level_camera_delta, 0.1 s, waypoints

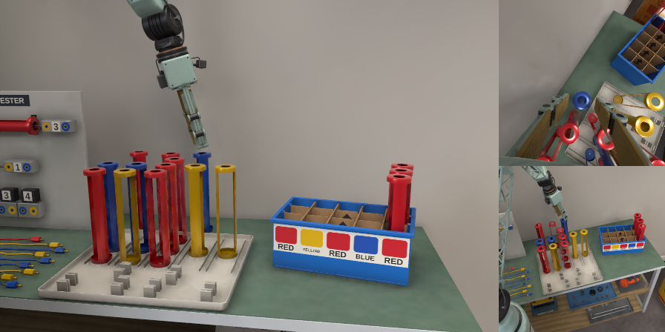R -152 220 1376, 26 96 7, 26 0 -97, 69. Base. Camera 1311, 0 22 98, 100 1 0

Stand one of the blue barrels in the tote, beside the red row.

R500507500500500500500 B500500500
